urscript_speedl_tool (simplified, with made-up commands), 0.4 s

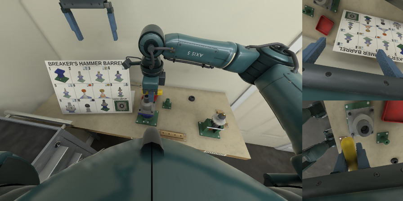R 2 311 281, 0 100 1, 9 -1 100, 17. L -182 126 393, 0 100 0, -100 0 0, 110. Base. Head 0 50. Camera 534, 0 77 64, 100 0 0

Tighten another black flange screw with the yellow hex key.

right: speedl(in_tool([-0.002, 0.005, 0.000, -0.02, -0.01, 1.98]), a=5)
right: rq_move(254)
left: speedl(in_tool([0.000, 0.000, 0.000, 0.00, 0.00, 0.00]), a=5)
left: rq_move(0)
set_base([0.000, 0.000, 0.000])
set_head([0.00, 0.00])
